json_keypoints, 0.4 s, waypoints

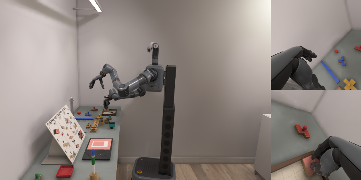R 578 -117 50, 0 1 -100, 72 -69 0, 6, tips 17 36 123, 25 59 124, 6 59 124, -14 43 57. L 587 152 335, 0 0 -100, -100 0 0, 96, tips 17 13 122, 29 -106 123, 6 -107 125, -18 -107 121. Base. Camera -65 1980 716, 15 -97 -20, -99 -16 3
{"right": {"points": [577.7, -117.4, 170.3, 568.2, -107.8, 50.4, 587.2, -125.8, 50.3], "thumb": [17.1, 36.0, 122.7], "index": [24.6, 58.7, 124.0], "middle": [5.6, 58.7, 123.8], "ring": [-13.5, 42.6, 56.6]}, "left": {"points": [586.7, 152.1, 454.9, 528.7, 152.1, 334.9, 644.7, 152.1, 334.9], "thumb": [16.8, 12.6, 122.0], "index": [29.1, -106.0, 123.5], "middle": [5.6, -106.9, 124.6], "ring": [-18.0, -107.0, 121.0]}, "base": [0.0, 0.0, 0.000]}

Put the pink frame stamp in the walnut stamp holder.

{"right": {"points": [577.9, -117.0, 168.2, 567.7, -107.0, 48.3, 587.8, -126.3, 48.2], "thumb": [17.2, 34.7, 122.8], "index": [24.6, 60.0, 124.0], "middle": [5.6, 59.8, 123.9], "ring": [-13.4, 42.5, 56.7]}, "left": {"points": [587.0, 152.0, 454.9, 528.9, 152.0, 334.9, 644.9, 152.0, 334.9]}}
